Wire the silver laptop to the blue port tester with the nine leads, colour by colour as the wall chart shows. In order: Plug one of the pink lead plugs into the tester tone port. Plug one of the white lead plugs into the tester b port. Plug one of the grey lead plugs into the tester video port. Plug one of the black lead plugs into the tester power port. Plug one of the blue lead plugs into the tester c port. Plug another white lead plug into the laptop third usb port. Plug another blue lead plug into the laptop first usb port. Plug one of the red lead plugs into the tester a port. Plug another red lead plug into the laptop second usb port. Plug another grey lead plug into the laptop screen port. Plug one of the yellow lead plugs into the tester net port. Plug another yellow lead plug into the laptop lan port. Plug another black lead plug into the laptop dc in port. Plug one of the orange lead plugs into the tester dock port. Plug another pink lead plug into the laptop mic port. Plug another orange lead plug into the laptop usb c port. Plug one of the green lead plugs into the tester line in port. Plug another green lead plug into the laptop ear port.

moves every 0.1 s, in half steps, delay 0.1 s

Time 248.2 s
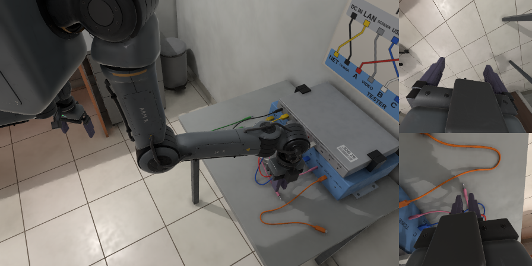C550 R571698362503599490405500470017e481630350 L394698418500600500598500482094e336625355

R500534500
R500522500
R501510502
R500504500
hold
R500502500
hold
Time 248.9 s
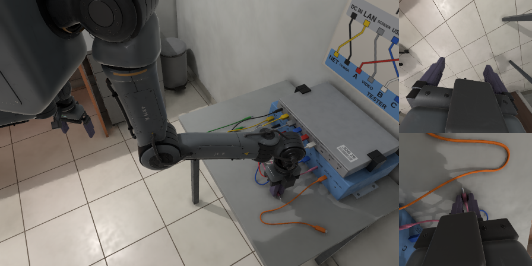C550 R571705362503600490405500469016e482630353 L394698418500600500598500482094e336625355

hold
R500502500500500500484
hold
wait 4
R500494500
R500478500
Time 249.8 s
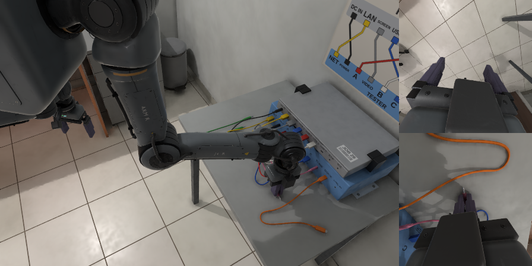C550 R571705362503600491405500469008e482630353 L394698418500600500598500482094e336625355

R501470497500498500500
R502476495500490500500
R502478490500480500500
R503474487500472500500
R505472484500468500500
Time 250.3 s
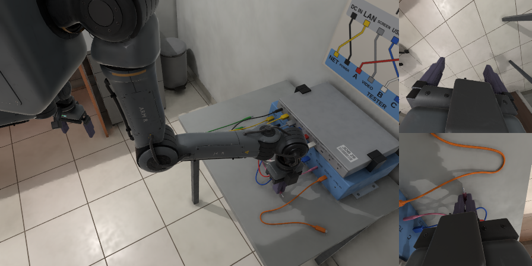C550 R571699360504599491408500462008e481630351 L394698418500600500598500482094e336625355

R506472481500466500500
R507476478500464500500
R510482475500464500500
R510486472500464500500
R513488469500464500500
